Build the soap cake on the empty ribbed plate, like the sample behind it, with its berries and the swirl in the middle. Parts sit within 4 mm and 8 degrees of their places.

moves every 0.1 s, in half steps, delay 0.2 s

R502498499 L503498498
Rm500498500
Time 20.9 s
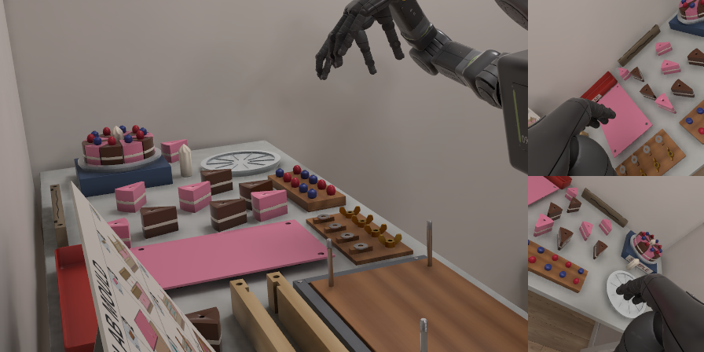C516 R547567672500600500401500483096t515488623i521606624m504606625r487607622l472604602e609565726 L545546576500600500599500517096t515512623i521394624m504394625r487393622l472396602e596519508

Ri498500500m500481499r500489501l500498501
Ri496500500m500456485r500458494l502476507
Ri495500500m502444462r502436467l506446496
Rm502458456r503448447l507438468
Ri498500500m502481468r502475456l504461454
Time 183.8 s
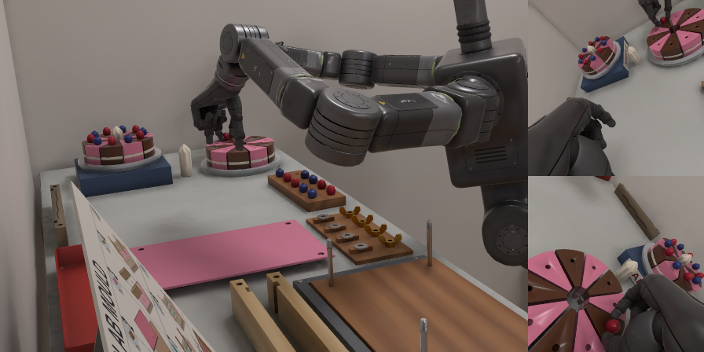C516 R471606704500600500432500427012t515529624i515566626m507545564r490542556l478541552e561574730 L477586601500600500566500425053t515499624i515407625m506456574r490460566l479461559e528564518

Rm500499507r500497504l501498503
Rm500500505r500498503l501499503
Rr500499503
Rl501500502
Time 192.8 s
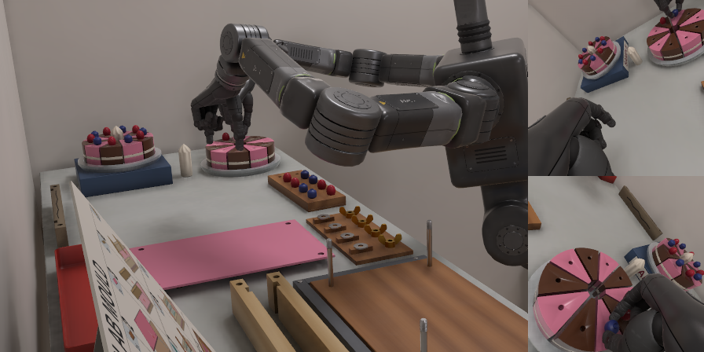C516 R480605706500600500432500427005t515532624i516559626m507545563r490543556l478542551e568575738 L477586602500600500566500425053t515499624i515407625m506456574r490460566l479461559e528564518

Rt500499500i500501500
hold
Rt499498500i499502500
R503498500t500498500i500502500
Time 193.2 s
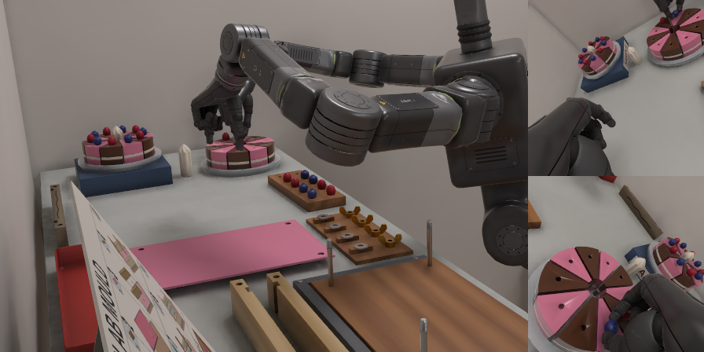C516 R480605706500600500432500427007t515530624i516560626m507545563r490543556l478542551e568575738 L477586601500600500566500425053t515499624i515407625m506456574r490460566l479461559e528564518

Rt500494500i499508500m500500502r500499501l500499501
Ri499509499m500498504r500499502l500498504
Rt500498500i499509499m500499507r500498506l500499503
Ri500503500m500500504r500499504l501499506
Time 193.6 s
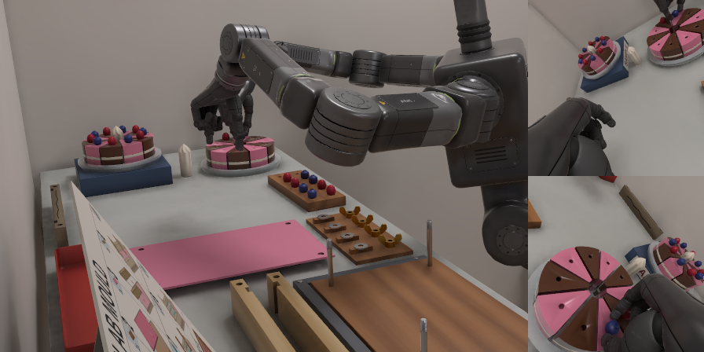C516 R480606706500600500432500427013t515527624i515565626m507545564r490542556l478541552e568575738 L477586602500600500566500425053t515499624i515407625m506456574r490460566l479461559e528564518

Ri500499500m500500506r500497504
Rm500500502r500498503l501499504
Ri500498500m500500502r500499503l500500502
Rm499500502r500500502
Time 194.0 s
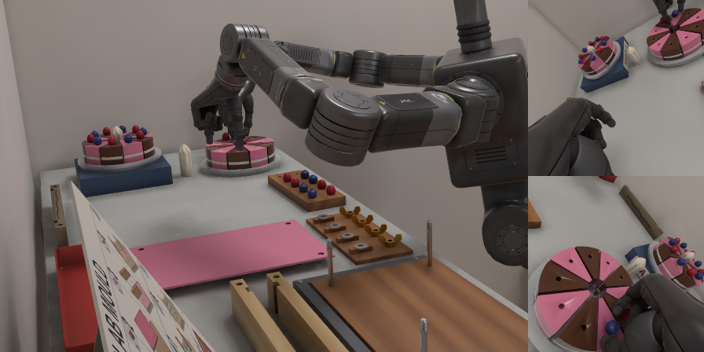C516 R480606706500600500432500427016t515526624i515570625m507543571r490540562l479539558e568575738 L477586602500600500566500425053t515499624i515407625m506456574r490460566l479461559e528564518

R503496500r500500502l500500501
R504486499m500500502r500500502
R505476494m500501502r500501501
R515470474r500501501
R529470449t500499500
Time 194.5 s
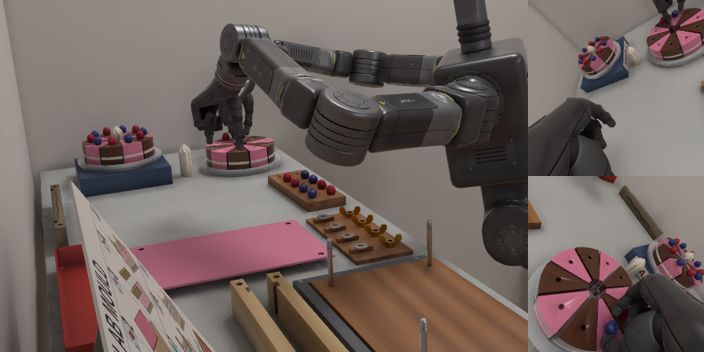C516 R480604706500600500432500427015t515526624i515569625m506543573r490539565l478539560e568575738 L477586602500600500566500425053t515499624i515407625m506456574r490460566l479461559e528564518

R547480415e515490514
R561488390
R570498373
R571498370
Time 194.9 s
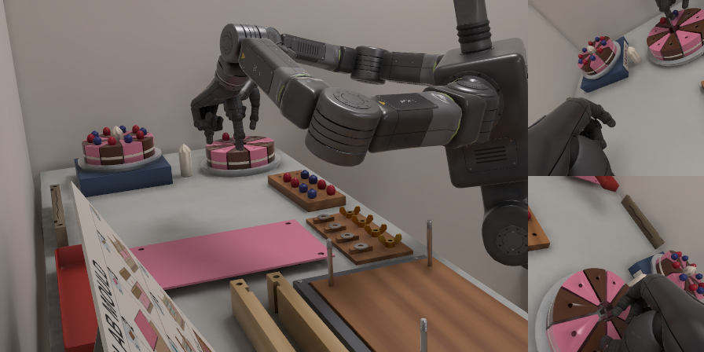C516 R486600695500600500432500427016t515525624i515569625m506544574r490540566l478539560e570573740 L477586602500600500566500425053t515499624i515407625m506456574r490460566l479461559e528564518

R572498369
R572498369e479486481
R571498370e473480473
R569502372
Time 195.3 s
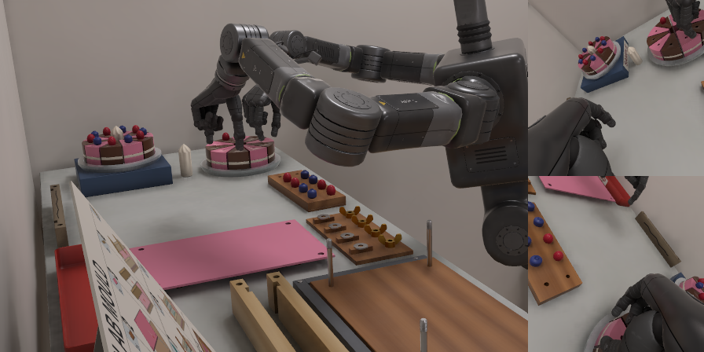C516 R500600670500600500432500427016t515525624i515569625m506544574r490540566l478539560e570572740 L477586601500600500566500425053t515499624i515407625m506456574r490460566l479461559e528564518

R567516378
R562538392
R544542422
R527534455
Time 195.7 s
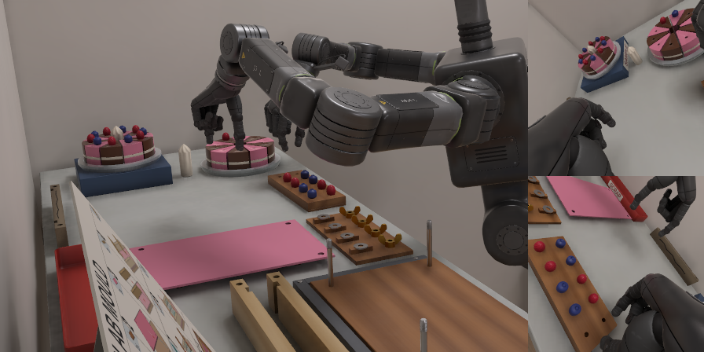C516 R513602646500600501432500427016t515525624i515569625m506544574r490540566l478539560e564569734 L477586601500600500566500425053t515499624i515407625m506456574r490460566l479461559e528564518

R512518483
hold
hold
hold
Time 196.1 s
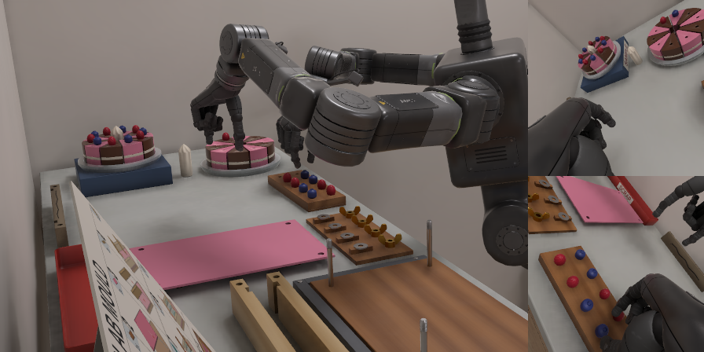C516 R517608637500600500432500427016t515525624i515569625m506544574r490540566l478539560e560572729 L477586601500600500566500425053t515499624i515407625m506456574r490460566l479461559e528564518

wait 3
R502498503
hold
R502498503
hold
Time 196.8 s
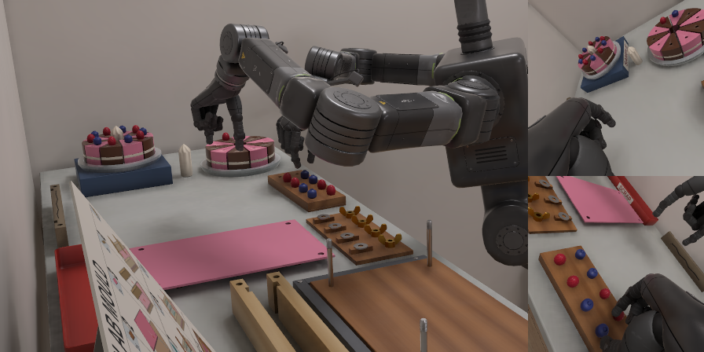C516 R517608638500600500432500427016t515525624i515569625m506544574r490540566l478539560e560572729 L477586601500600500566500425053t515499624i515407625m506456574r490460566l479461559e528564518

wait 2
R503506500
R503516500
R504526502
R504528502
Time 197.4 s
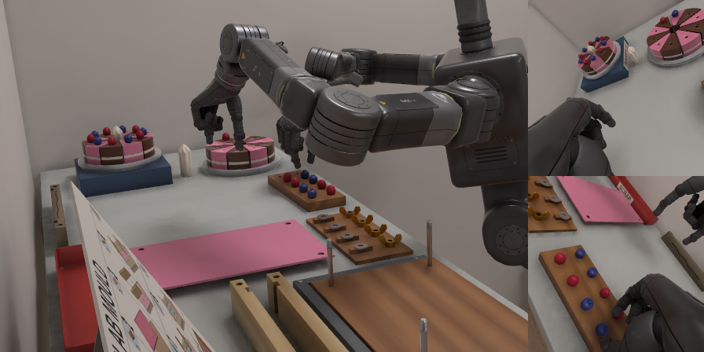C516 R517609638500600500432500427016t515525624i515569625m506544574r490540566l478539560e560572729 L477586601500600500566500425053t515499624i515407625m506456574r490460566l479461559e528564518

R503522500
R501514502
R501508502
hold
